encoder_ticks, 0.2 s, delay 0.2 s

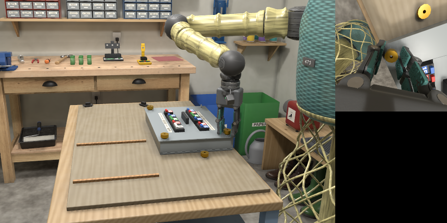R joints 86 37 78 133 -102 -81 51, 478 -32 88, -1 1 -100, 72 -69 -1, 35. Torso joints 746. Base. Camera 1054 1020 528, -30 -90 -31, -95 31 2
3026,2473,2936,3565,886,1124,2625,35,746,0,0,2048

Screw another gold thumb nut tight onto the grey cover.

3060,2466,2901,3562,900,1152,2076,35,747,0,0,2048
